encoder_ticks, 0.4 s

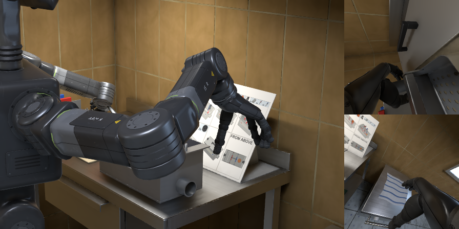R joints 124 77 -103 120 80 -76 44, 428 -333 274, 0 0 -100, 100 0 0, 96, tips 15 -12 123, 21 106 124, 4 106 125, -13 107 122, -28 104 102. L joints 82 66 -105 74 31 -76 47, 452 667 63, -43 63 -65, -83 -56 0, 44, tips 16 -18 124, 24 -76 125, 6 -76 125, -10 -42 59, -22 -41 54. Torso joints 322. Base. Camera -317 -1337 723, 47 83 -29, 87 -49 1
3459,2923,872,3410,2963,1189,2551,96,15,-12,123,21,106,124,4,106,125,-13,107,122,-28,104,102,2982,2797,848,2895,2401,1180,2580,44,16,-18,124,24,-76,125,6,-76,125,-10,-42,59,-22,-41,54,322,0,0,2048

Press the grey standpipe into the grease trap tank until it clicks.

3459,2922,872,3410,2963,1189,2551,96,15,-12,123,21,106,124,4,106,125,-13,107,122,-28,104,102,3035,2876,891,2964,2465,1241,2459,45,16,-17,124,24,-77,125,6,-77,125,-10,-41,64,-22,-40,58,322,0,0,2048
